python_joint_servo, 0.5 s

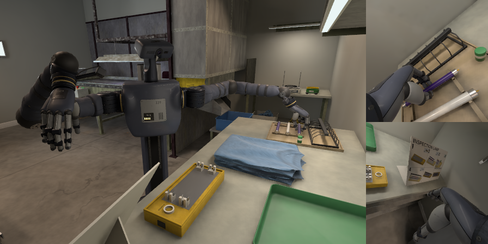R joints 89 49 -52 103 -112 102 -137, 555 -253 232, 0 0 -100, 100 0 0, 96, tips 15 -12 123, 21 106 124, 4 106 125, -13 107 122, -28 104 102. L joints 85 126 -90 80 90 -50 6, 166 815 33, 0 0 -100, -62 -78 0, 12, tips 15 -34 125, 24 -61 126, 6 -61 126, -10 -41 64, -21 -39 58. Torso joints 549. Base. Camera 1162 -51 444, -94 18 -30, 19 98 -2
right.servo_j([1.559, 0.854, -0.903, 1.792, -1.952, 1.786, -2.388])
right.gripper.move(0.096)
right.move_thumb(0.015, -0.012, 0.123)
right.move_index(0.021, 0.106, 0.124)
right.move_middle(0.004, 0.106, 0.125)
right.move_ring(-0.013, 0.107, 0.122)
right.move_little(-0.028, 0.104, 0.102)
left.servo_j([1.479, 2.203, -1.569, 1.388, 1.573, -0.868, 0.103])
left.gripper.move(0.012)
left.move_thumb(0.015, -0.034, 0.125)
left.move_index(0.024, -0.061, 0.126)
left.move_middle(0.006, -0.061, 0.126)
left.move_ring(-0.010, -0.041, 0.064)
left.move_little(-0.021, -0.039, 0.058)
torso.move(0.549)
base.move(0.000, 0.000, 0.000)

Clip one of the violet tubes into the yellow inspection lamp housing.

left.servo_j([1.451, 2.206, -1.495, 1.385, 1.583, -0.922, 0.097])
left.gripper.move(0.000)
left.move_thumb(0.017, -0.051, 0.119)
left.move_index(0.023, -0.053, 0.123)
left.move_middle(0.005, -0.052, 0.122)
left.move_ring(-0.010, -0.040, 0.059)
left.move_little(-0.020, -0.039, 0.054)
